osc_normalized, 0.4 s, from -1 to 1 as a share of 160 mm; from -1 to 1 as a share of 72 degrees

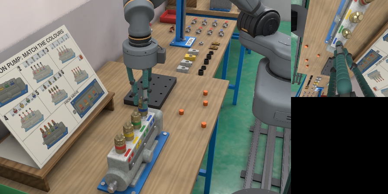R 482 190 949, 0 0 -100, 37 93 0, 26. Base. Camera 182 950 1512, 30 -78 -56, -94 -34 -3

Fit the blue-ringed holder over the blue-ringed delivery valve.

[0.002, 0.002, -0.027, 0.000, 0.000, 0.000, 0.72, 0.000, 0.000, 0.000]
